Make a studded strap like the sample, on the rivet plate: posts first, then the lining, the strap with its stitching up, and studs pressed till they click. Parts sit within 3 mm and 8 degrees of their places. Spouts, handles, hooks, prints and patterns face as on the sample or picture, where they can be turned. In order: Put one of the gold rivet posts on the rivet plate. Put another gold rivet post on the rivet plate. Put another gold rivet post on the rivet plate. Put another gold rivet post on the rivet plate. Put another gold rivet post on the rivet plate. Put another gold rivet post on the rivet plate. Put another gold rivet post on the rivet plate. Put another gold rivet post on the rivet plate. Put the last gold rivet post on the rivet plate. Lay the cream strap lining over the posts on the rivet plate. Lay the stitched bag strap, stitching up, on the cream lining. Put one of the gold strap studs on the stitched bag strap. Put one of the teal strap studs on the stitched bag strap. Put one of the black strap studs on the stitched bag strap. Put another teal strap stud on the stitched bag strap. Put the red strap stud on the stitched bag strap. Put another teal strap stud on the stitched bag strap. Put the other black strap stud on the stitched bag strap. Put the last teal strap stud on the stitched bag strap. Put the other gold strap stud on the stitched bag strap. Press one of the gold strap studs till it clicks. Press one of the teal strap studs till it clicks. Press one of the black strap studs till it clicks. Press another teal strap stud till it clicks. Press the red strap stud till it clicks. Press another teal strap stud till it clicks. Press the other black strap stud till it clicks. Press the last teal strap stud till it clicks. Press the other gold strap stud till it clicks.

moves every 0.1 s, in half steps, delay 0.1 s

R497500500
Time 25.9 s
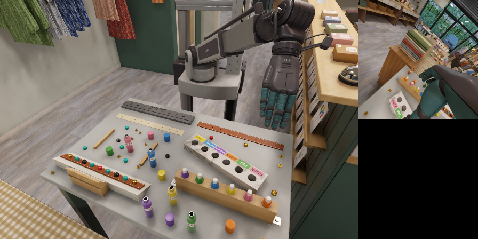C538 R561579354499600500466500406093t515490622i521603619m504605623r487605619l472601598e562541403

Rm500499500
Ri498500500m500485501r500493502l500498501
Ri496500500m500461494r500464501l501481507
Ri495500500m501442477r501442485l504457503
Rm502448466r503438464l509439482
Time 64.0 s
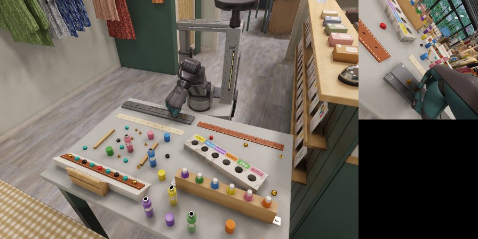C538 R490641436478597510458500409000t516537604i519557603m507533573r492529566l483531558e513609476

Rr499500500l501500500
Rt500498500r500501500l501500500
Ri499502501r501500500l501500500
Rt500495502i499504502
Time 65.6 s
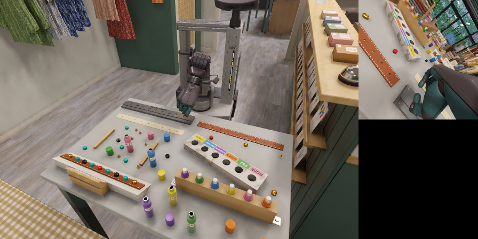C538 R506633425480598508471502404001t517532604i518564604m507533581r492529574l482531565e521601468

R585502439500474492500m500501503l500501502
R585502442500474492500m500501503r500501502l500501502
R586502441500472492500t501500500r500501502l500501502
R585502439498472490500m500501502l500501502
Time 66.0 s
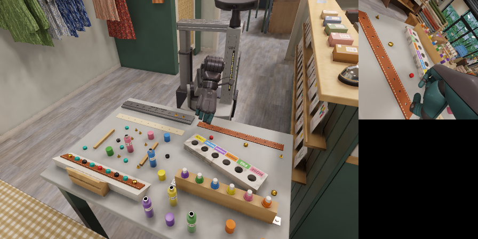C538 R525634412484599505490503401001t517532604i518563605m507534584r492530577l482532567e531599458

R585500439498474490500m500501501l500501503
R584500441500474492500m500502501
R584502441500472492500
R583502438501472490500m499501501l500500501
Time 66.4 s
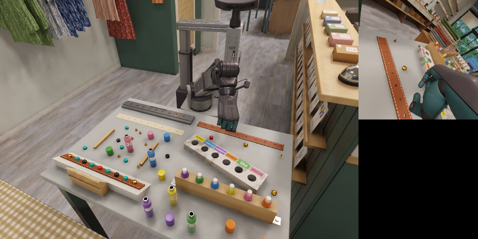C538 R544634399488599502511504401002t518533604i518563605m507536586r492531578l482533570e540598446

R585502439501474490500
R585500439498474490500
R584500441498474490500
R582500440500474492500
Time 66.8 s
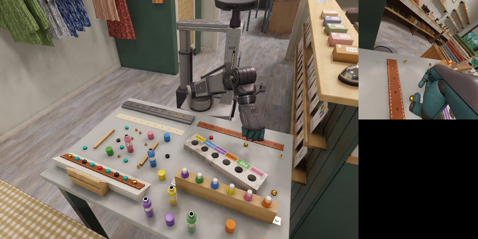C538 R563634385494600501530503405002t518533604i518563605m506536586r492531578l482533570e550597433

R575502444500476492500
R567504450500478492500
R555508461498482493500
R541512470498488496500
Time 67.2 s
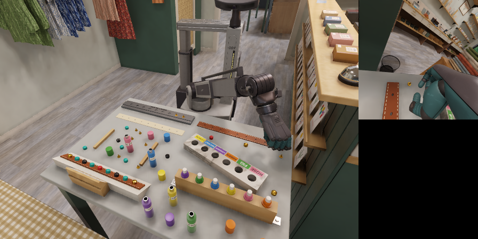C538 R580635374498600501546502411002t518533604i518563605m506536586r492531578l482532570e559597419

R520514483498494496500
R507516493
R497512497
R497504500500500500500
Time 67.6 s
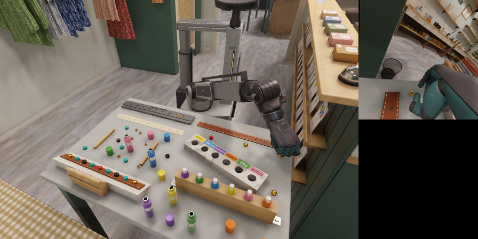C538 R584638370500600500550500413002t518533604i518563605m506536586r492531578l482532570e562600414

hold
hold
hold
hold
hold
R497498500
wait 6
R500510497
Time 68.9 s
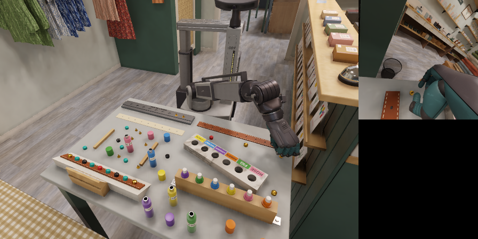C538 R584638371500600500550500413002t518533604i518563605m506536586r492531578l482532570e562600415

R503522497
R503528497
R501526499
R499520499
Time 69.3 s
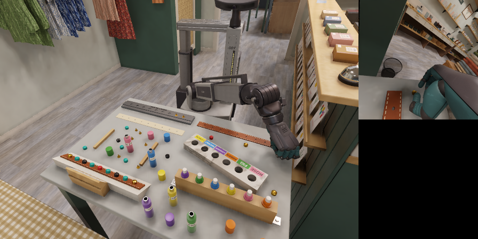C538 R585642370500600500550500413002t518533604i518563605m506536586r492531578l482532570e563604414

R499514499
hold
R497502500
hold
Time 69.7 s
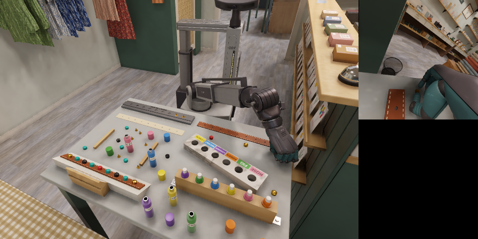C538 R585645370500600500550500413002t518533604i518563604m506536586r492531578l482532570e563606414

hold
Rt500503500i501497500
Rt500505501i501496500
hold
Rt500503500i500496499
Ri500496499
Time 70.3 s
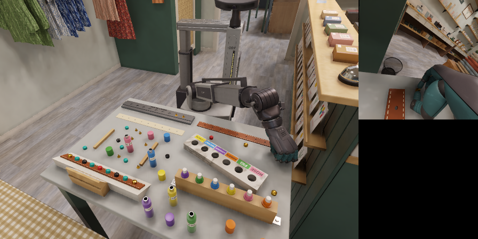C538 R585645370500600500550500413000t518537604i519559604m506536586r492531578l482532570e563606414

Rt499502500i500496499
Rt500499499i500499500r500500499
Rt500501498i500497499m501499496r500499496l501499497
Rm501498496
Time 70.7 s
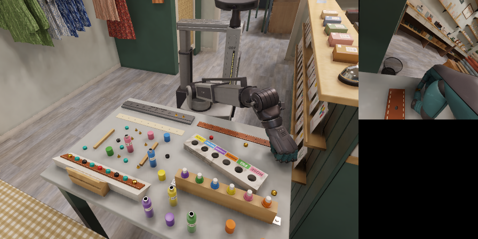C538 R585645370500600500550500413000t517537604i519557603m506536586r492531578l482532570e563606414

Rt501504498i501496498m501498496r500499496l502499496
Rm500498496r500499496l502499496
Rt500504498m500498496r500499496
Rm500499496r500499496l501499496
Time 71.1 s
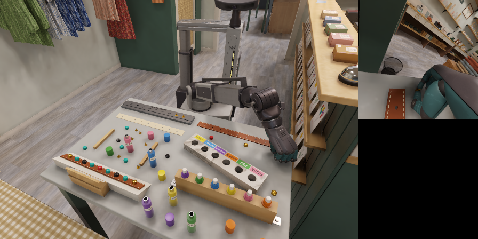C538 R585645370500600500550500413000t518537604i519557603m507534581r492530574l483531565e563606414

R496492502m500499496r500499496
R493478505
R478472512500504500500m500499496r500499496l500500498
R456478525500510503500
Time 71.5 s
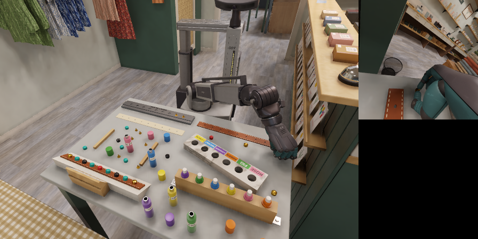C538 R584642371500600500550500413000t518537604i520557603m507532577r492529570l483530561e562605415

R435486541499516504500t500502498i500497498m500501498r500500497l500501499
R422490550500520506500i500498499m500501501r500501499l500501502
R416494554500522506500m500501502
R413494554500522506500m500501503r500501501l501500503
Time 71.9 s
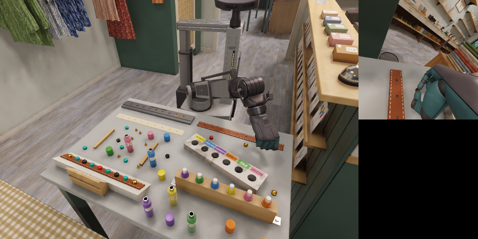C538 R570639380497600500538501408000t518537604i519557603m507533575r492529568l483531560e554602425

R411494557502522507500i500497498
R411494557502524507500t500503498m500500501r499500499
R411494557500524508500i501496498m500500499l501500500
R411494557500522508500t500504498i501495498m500500498r500500497l500500499
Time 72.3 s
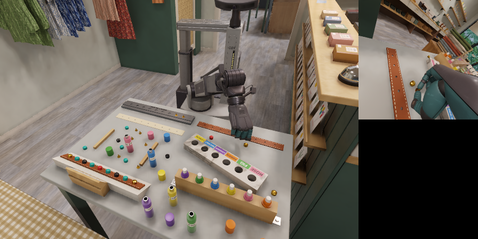C538 R551638393493600501522502402000t518537604i519557603m507533577r492529570l483531562e544602438

R409494555502524507500m500500497l501500498
R409494555502524507500r500500497
R412494555500524508500m500499498r500500497
R412496555500524508500
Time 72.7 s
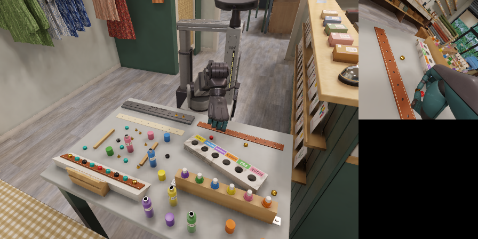C538 R532637406488599502504503400000t517537604i519556604m507533574r492529567l483530560e533601451

R409494555500524506500
R408494557500524506500
R408494557502524507500
R411496554502522507500
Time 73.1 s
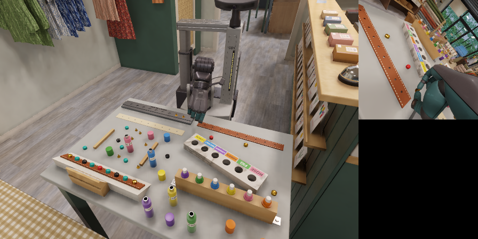C538 R513636419485599504486502401000t517537604i519556604m507532573r492529567l483530559e523602463

R411494554500522508500
R409494555500524508500
R415496552502524507500
R422496548502520507500
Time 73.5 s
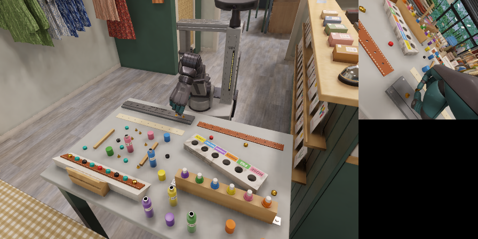C538 R494634432481598507469501405000t517537604i519556604m507532573r492529567l483530559e513602472

R434500540502516507500
R443506532502514504500
R463512520500508503500
R482516508500504503500i501497498r499500498
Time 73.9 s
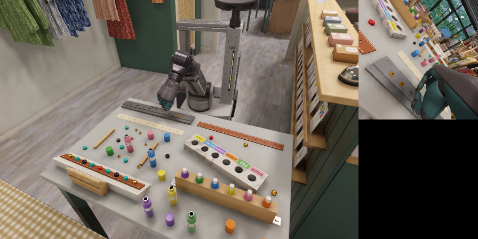C538 R481635440479597510459500409000t517537604i519556604m507532573r492529567l483530559e506603479

R496514499t501503498
R499508499i500498498m500501502r499500500l500501502
R499502499m500501503r500501501l500501503
Rm500501504r500501502l500501504
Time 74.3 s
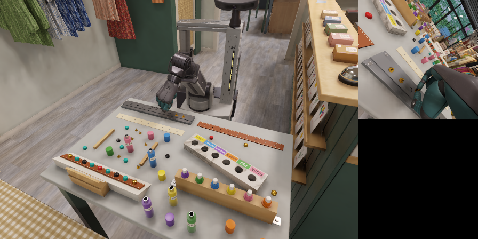C538 R480637441478597510458500409000t518537604i519557603m507533574r492529567l483531560e505606480

hold
hold
hold
R499502499
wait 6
R503510497
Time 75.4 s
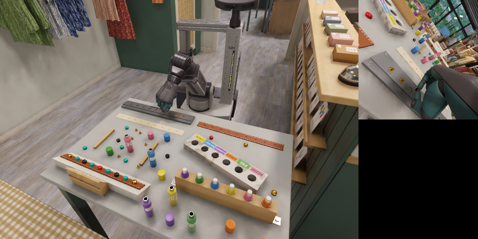C538 R480637441478597510458500409000t518537604i519557603m507533577r492530570l482531562e505606480

R507518495
R507518495
R503514497
R500512497
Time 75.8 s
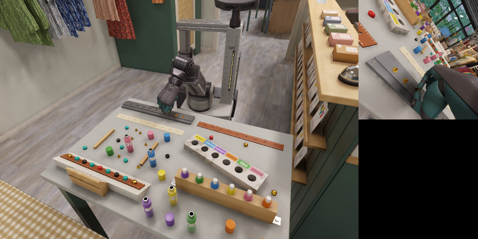C538 R481640440478597510458500409000t518537604i519557603m507533577r492530570l482531562e506608479

R499508499501500499500
R500506497
R503506497
R503504497t500503498
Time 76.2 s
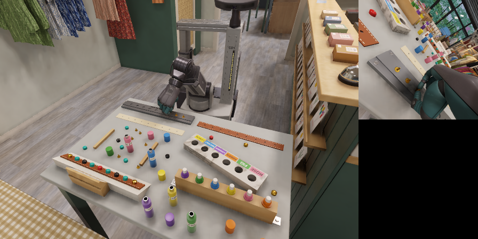C538 R481641440478597510458500409000t518537604i519557603m507534577r492530570l482531562e506609479

R503504497i500497499
Rt500504498i500496499m500500499r500499498l501500500
Ri501496499m500499498r500499497l501500499
Rm500499497r500500496l501500498
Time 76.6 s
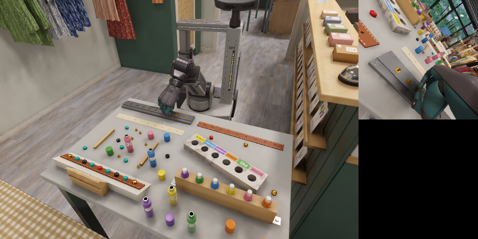C538 R482641440478597510458500409000t517538604i519557603m507534577r492530569l482531562e507609479

Rm500499497r500500496
Rt501503498i500497499r500500498
Rt501501499i500499499m500500501r500500501l500500501
Rt500499500i500501500r500500502
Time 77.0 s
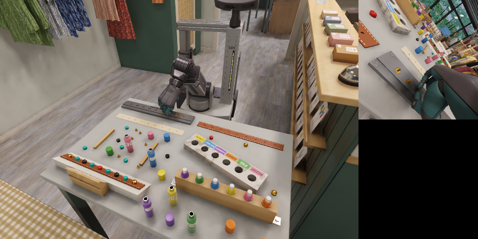C538 R482641440478597510458500409000t517537604i519557603m507533574r492530567l483531560e507609479

hold
Rt500498500i500501501
Ri499502501
Rt500496502i499504502
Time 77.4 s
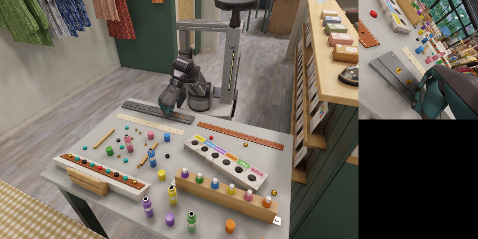C538 R482642440478597510458500409000t516537604i519557602m507533575r492530568l482531561e507609479

Rt500495501i499506502
Rt500495501i499507503
Rt501495500
R499502499i499506502
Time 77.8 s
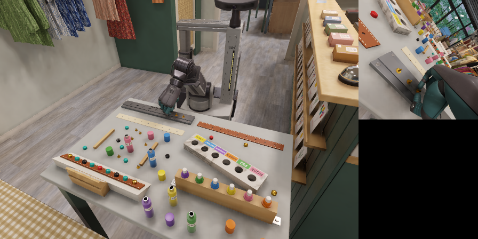C538 R482641440478597510458500409000t516532604i519560603m507533575r492530569l482531561e507609479

R497488497t501499500i499506503
R494470495t500502500
R479462481500496497500i500500501m500501504r500500503l500500502
R462466465500492494500t500502500i500498499m499502507r499500503
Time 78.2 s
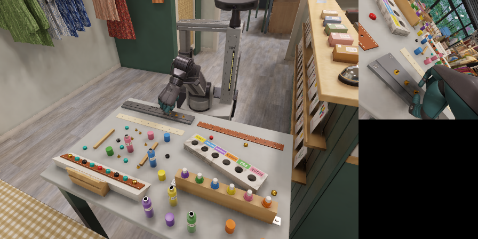C538 R482638439478597510458500409004t517530604i518566605m507533575r492530569l482531561e507606478

R442480448497484489500m499503508r499502505l500500506
R432494435495478485500i500498499m499502507r499502506l500501508
R423500430494476483500i500499500m500501503r500500504
R422502429494476483500m500501503r500500502
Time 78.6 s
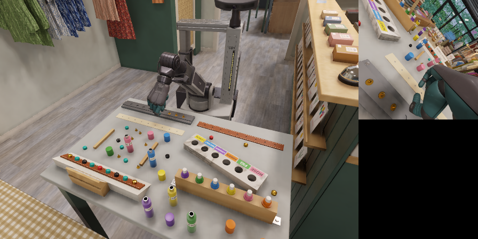C538 R471634429485599507468502405002t517532604i518564605m506535584r492531574l482531566e492600470

R426504433494476483500r500500501l500501502
R435504441495478485500
R448508453497484489500r500500501
R462514465497488492500
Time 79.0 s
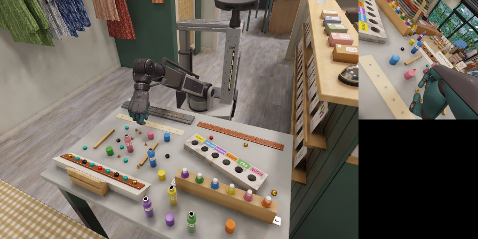C538 R456634415497600502486501401002t517532604i518563605m506536586r492531578l482532570e469598459

R478518480
R494518492
hold
R500504500
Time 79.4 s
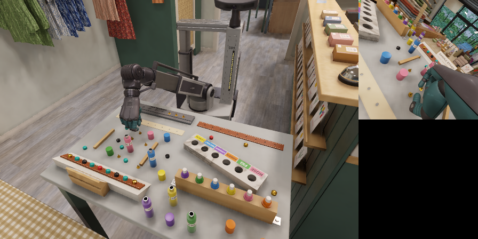C538 R451637410500600500491500400002t517532604i518563605m506536586r492531578l482532570e462601455

hold
hold
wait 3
R500512500
R500524500
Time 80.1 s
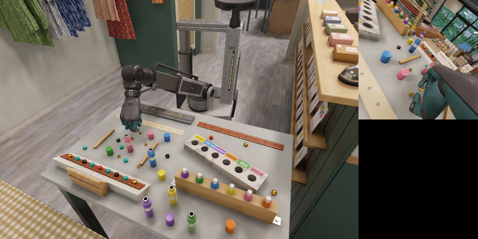C538 R451638410500600500491500400002t517532604i518563605m506536586r492531578l482532570e462602455

R501528499
R501526499
R499520499
R499514499
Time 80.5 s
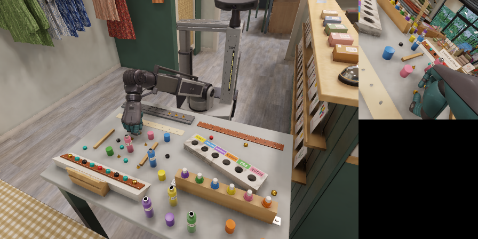C538 R451643410500600500491500400002t517532604i518563605m506536586r492531578l482532570e463606455

R499508499
R500504500
hold
hold
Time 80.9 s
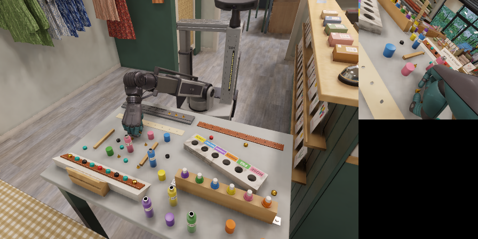C538 R451645410500600500491500400002t517532604i518563604m506536586r492531578l482532570e463608455

hold
Rt500503500i500497500
Rt500505500i500496500
Ri501496500
Ri501496499
Rt500502500i501495499
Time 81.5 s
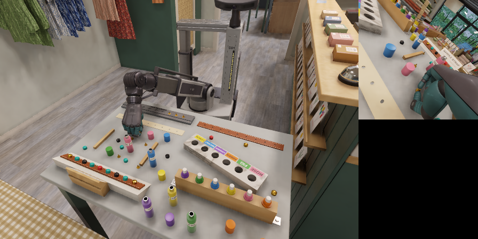C538 R451645410500600500491500400000t517537604i519559604m506536586r492531578l482532570e463608455

hold
Rt500499499i500499499r500500499
Rt501502497i500498498m500499497r500499496l501499498
Rm500498496l502499496
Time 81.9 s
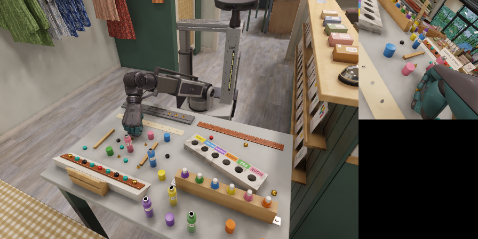C538 R451645410500600500491500400000t517536604i519557603m506536586r492531578l482532570e463608455

Rt501504498i501497499m500498496r500499496
R499500499i501496499m500498496r500499496l502499496
Rt500503498m500498496r500499496l501499496
Ri500496498m500499496r500499496l501499496
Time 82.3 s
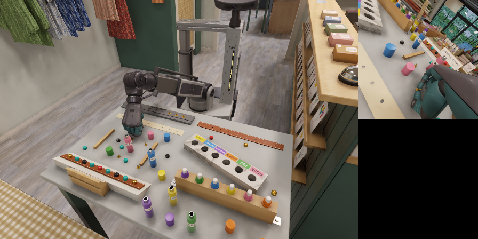C538 R451645410500600500491500400000t518537604i520557603m506534581r492530574l483531565e463608455

R500494500m500499496r500499496l501500497
R502480504m500499496r500499496l501500498
R509472517500502503500
R520474534502508507500m500500497r500500496l500501499
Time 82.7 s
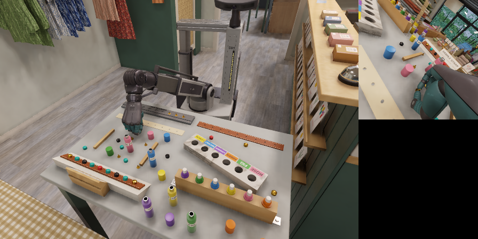C538 R451642411500600500491500400000t518537604i519557603m507532576r492529570l484530561e463606456

R532478554503516511500
R541482567503522514500
R545484576505524515500t499503498m500500498r500500497
R548486578506524517500
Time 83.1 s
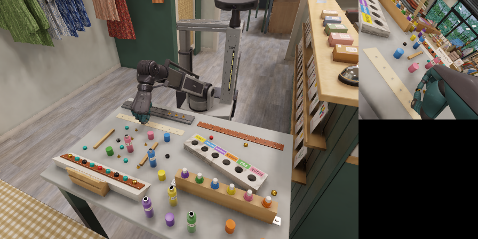C538 R459637424491600502478500402000t518537604i519557603m507532574r492529567l483531559e475603465

R546486574505524515500
R540488566505520513500
R534494555506516511500
R526504543505512510500
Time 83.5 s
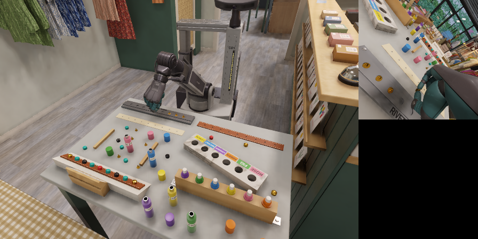C538 R468635440481598508462500407000t517537604i519557603m507532573r492529567l483531559e492602478

R515510528503508506500
R506514511
R500512500r499501498l501500500
Rt500501499i501498499m500501502r499501500l501500502
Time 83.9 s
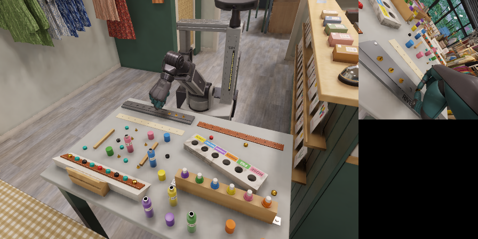C538 R472637445478597510458500409000t517537604i519557603m507532573r492529567l483531559e499605483

Rm500501503r499501501l500500503
Rm500501504r500500502l500500504
hold
hold
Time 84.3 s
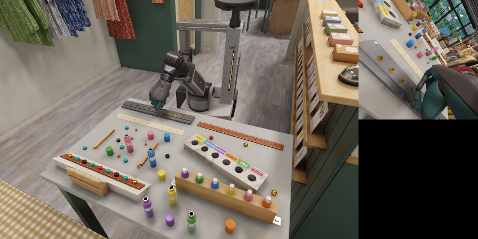C538 R472637445478597510458500409000t517537604i520557604m507533576r492529569l483531561e499605483

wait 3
R503510497
R507520495
R506520497
R503516497
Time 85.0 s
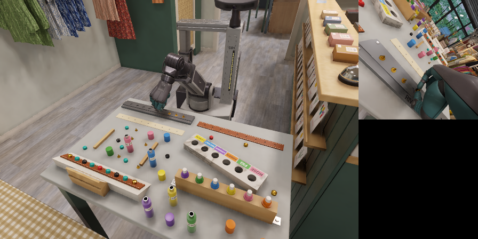C538 R472639444478597510458500409000t517537604i520557604m507533577r492529570l483531562e499607482

R500512497
hold
R500504497
R503506497
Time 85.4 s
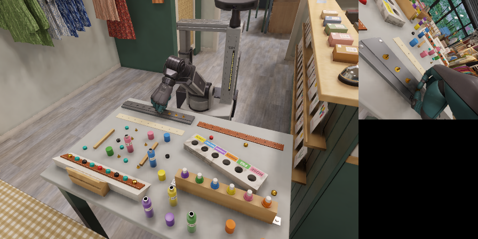C538 R473641444478597510458500409000t517537604i520557603m507533577r492529570l483531562e500609482

R504506496i500497499m500500501
Rt501502499
R501504496t501502498m500500499r500500498l501500500
Rt501503498i500496498m500500497r500500497l501500499
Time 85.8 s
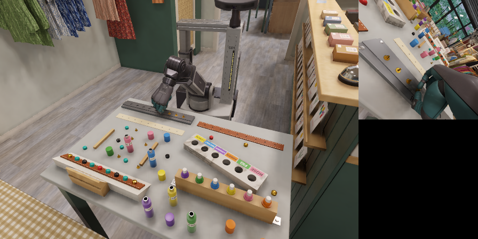C538 R474641444478597510458500409000t517537604i520557603m507533577r492529570l483531562e500609482

Rl501500498
Rm500499497r500500497
Ri500497499
Rt500501500i500499500m500500501r499500500l500500501
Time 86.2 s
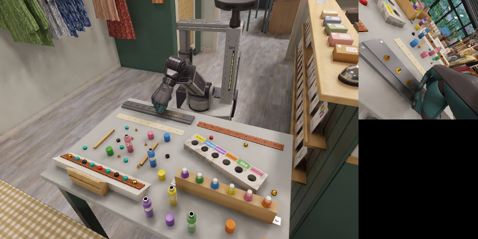C538 R474641444478597510458500409000t516537604i519557603m507533574r492529567l483531560e500609482

Rt500499500i500501500r500500501
hold
hold
R500504500t501498500i500502501
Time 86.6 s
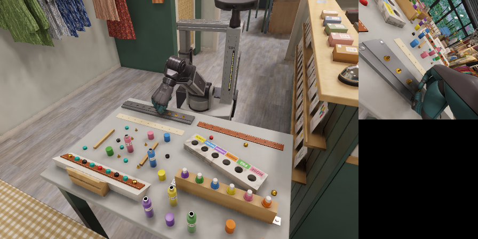C538 R474641443478597510458500409000t516536604i519557603m507533575r492529568l483531560e501609482

Rt501496502i499504502
Rt501494501i499506502
Rt500494501i498507503
hold
